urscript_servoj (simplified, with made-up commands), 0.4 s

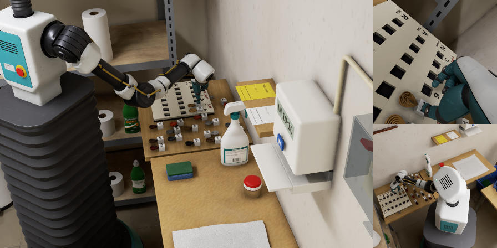R joints 29 19 66 47 -70 -52, 561 -312 866, 4 2 -100, 76 65 5, 20, tips 16 22 125, 16 70 125, 6 43 74, -10 41 65, -22 39 58. Torso joints 454. Base. Camera -1058 -1338 2092, 67 46 -58, 53 -85 -5
servoj([0.4984, 0.3367, 1.1584, 0.8214, -1.2153, -0.9160])
rq_move(202)
set_thumb([0.016, 0.022, 0.125])
set_index([0.016, 0.070, 0.125])
set_middle([0.006, 0.043, 0.074])
set_ring([-0.010, 0.041, 0.065])
set_little([-0.022, 0.039, 0.058])
set_torso([0.454])
set_base([0.000, 0.000, 0.0000])

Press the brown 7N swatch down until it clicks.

servoj([0.5136, 0.3331, 1.0667, 0.8452, -1.1750, -0.9723])
rq_move(212)
set_thumb([0.015, 0.025, 0.124])
set_index([0.015, 0.070, 0.125])
set_ring([-0.010, 0.040, 0.066])
set_little([-0.021, 0.039, 0.060])
set_base([0.000, 0.000, -0.0001])
